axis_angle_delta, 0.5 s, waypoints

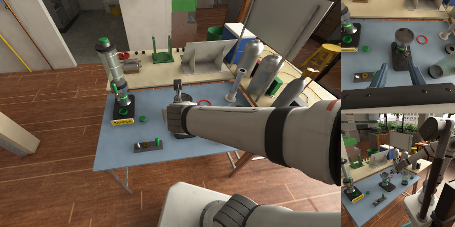R 365 236 1126, 70 16 -70, 37 -92 16, 44. Base. Camera -2 170 1544, 63 17 -76, 26 -96 0

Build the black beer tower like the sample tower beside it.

position: 17.9 -4.8 -7.5; rotation: 0.44 0.04 -0.90 17.0
base: 0.0 0.0 0.0
